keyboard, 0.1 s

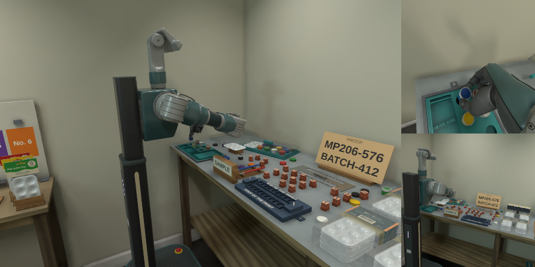R -77 415 1547, -33 94 8, 24 0 97, 12, tips 15 28 124, 15 67 125, 6 44 67, -10 42 59, -22 40 54. Base. Camera 488, -1 25 97, 100 4 0

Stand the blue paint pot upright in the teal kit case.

> f6 k1 x12
